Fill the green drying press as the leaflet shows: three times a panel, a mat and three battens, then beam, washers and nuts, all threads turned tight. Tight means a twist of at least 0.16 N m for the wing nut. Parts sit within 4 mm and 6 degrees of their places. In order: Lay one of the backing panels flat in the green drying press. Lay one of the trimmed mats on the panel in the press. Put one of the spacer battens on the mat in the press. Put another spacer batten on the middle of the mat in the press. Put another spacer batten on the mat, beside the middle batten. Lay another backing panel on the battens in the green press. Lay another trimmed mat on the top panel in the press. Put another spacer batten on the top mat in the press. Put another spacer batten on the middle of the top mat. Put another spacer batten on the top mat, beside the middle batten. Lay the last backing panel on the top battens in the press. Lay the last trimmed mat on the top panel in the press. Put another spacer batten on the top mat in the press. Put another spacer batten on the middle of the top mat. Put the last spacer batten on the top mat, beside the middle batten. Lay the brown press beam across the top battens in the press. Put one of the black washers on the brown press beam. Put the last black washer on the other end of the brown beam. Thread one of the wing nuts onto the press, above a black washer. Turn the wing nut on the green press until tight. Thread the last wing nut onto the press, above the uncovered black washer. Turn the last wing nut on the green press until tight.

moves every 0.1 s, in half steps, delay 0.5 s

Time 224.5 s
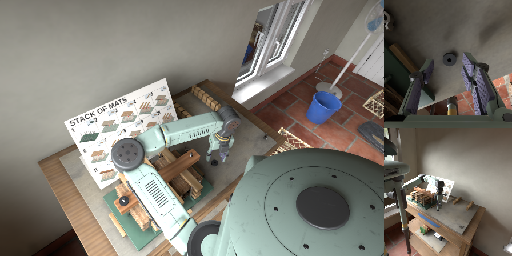C549 R549708393500600500598500520053e469652351

hold
R499510498
R501520498
R501524498
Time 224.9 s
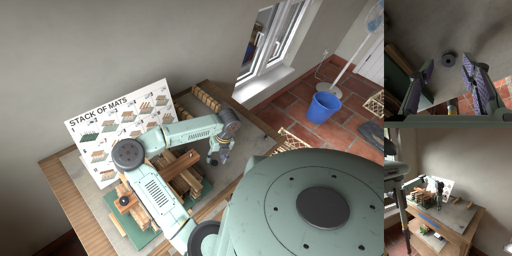C549 R550709392500600500598500520053e469652351

R500520500
R500510500
hold
hold
R500500500500500500460
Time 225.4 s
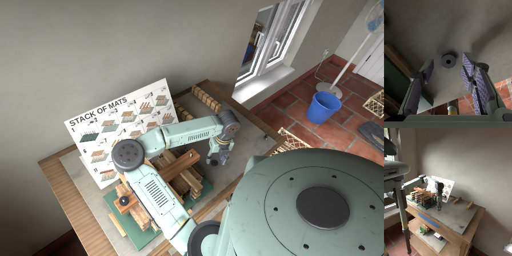C549 R550712392500600500598500520053e469654352

R500500500500500500460
R500500500500500500460
R500500500500500500460
R500500500500500500460
hold
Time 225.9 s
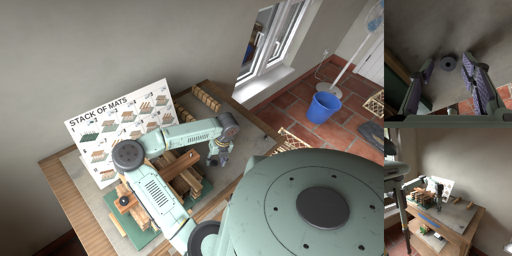C549 R550714392500600500598500520053e469654352

hold
hold
hold
hold
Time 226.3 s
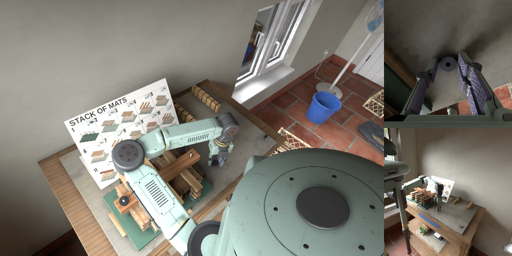C549 R550714392500600500598500520029e469654352

R500496500
R500476500
R498450499
R490426494
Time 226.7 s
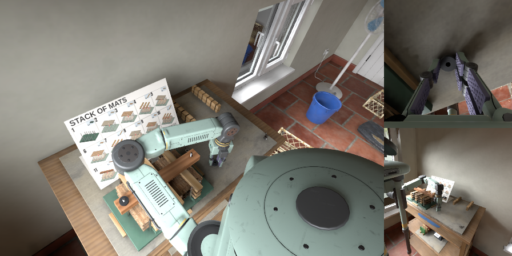C549 R550714392500600500598500520028e469654352

R480414487
R470404481
R464402475
R457404472e480470458
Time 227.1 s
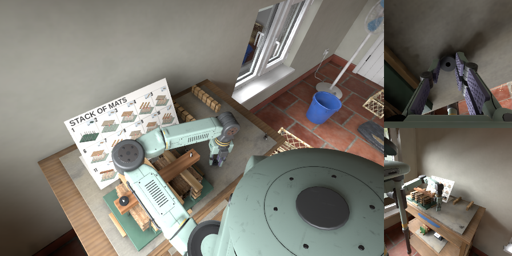C549 R550708392500600500598500520028e469652351

R450404468e479474456
R442414462e473480449
R434428458
R430448457
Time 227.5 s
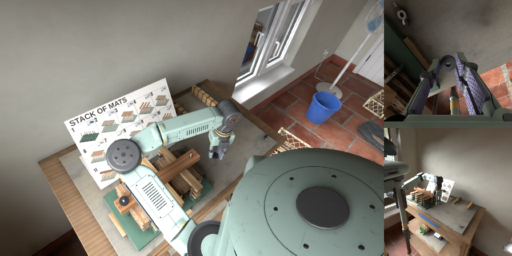C549 R545691389500600501598500520028e466643343

R433470460
R450494470
R472510483e483504467
R488512493e492496479
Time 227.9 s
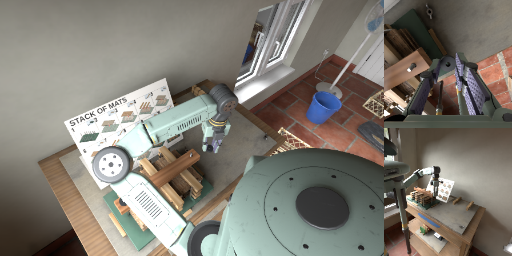C549 R532670380500600501598500520028e461639332

hold
hold
hold
R497516511
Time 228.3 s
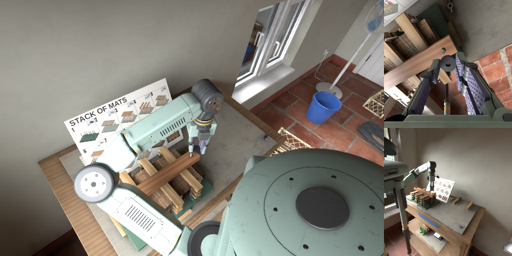C549 R521667373500600500598500520028e455640322

R493530521
R495532518
R498526509
R501522502
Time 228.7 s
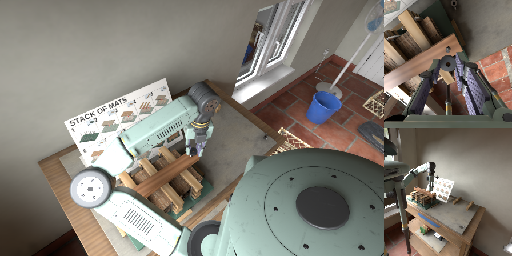C549 R521668373500600500598500520028e455639321

R500520500
R500520500
R500520500
R500512500
